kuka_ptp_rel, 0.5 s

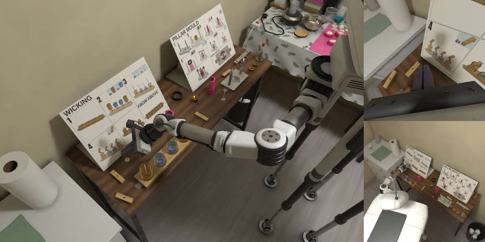R joints -70 96 103 84 127 46 -64, 894 361 97, 66 36 -66, 48 -88 0, 1. Torso joints 631. Base. Camera 528 782 961, 18 -58 -79, -96 -30 0

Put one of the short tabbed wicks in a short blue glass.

PTP_REL {A1 -13.28, A2 5.54, A3 -3.17, A4 20.94, A5 0.52, A6 3.70, A7 -4.62}
GRIP(0.3)
SET_torso({t1 -1.6})
